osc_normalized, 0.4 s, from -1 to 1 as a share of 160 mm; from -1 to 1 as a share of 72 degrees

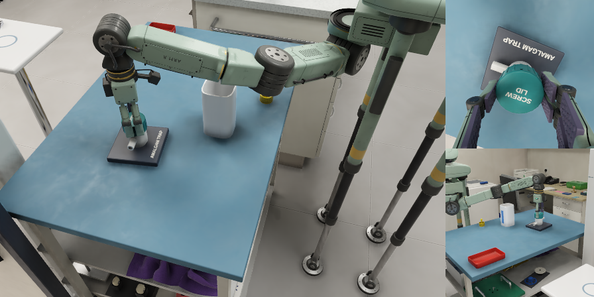R 674 477 96, 0 0 -100, -59 81 0, 59. Base. Camera 183 1042 748, 27 -63 -73, -92 -39 0

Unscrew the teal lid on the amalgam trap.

[0.000, 0.000, -0.031, 0.000, 0.000, 0.082, 0.17, 0.000, 0.000, 0.000]
